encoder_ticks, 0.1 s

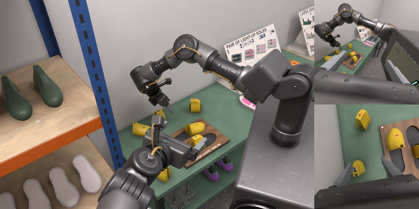R joints 108 20 -147 70 -74 25 69, 569 -434 129, -22 -38 -90, -88 48 1, 79. L joints 138 51 -113 144 0 14 -69, 297 42 475, -10 -94 -33, -99 13 -9, 110. Torso joints 779. Base. Camera 97 551 1019, 36 -69 -62, -91 -41 -8
3272,2276,376,2850,1206,2337,2836,79,3613,2630,757,3684,2047,2208,1260,110,779,0,0,2048

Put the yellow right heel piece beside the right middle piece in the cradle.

3216,2235,359,2677,1235,2386,2725,79,3613,2630,757,3684,2048,2208,1260,110,779,0,0,2048
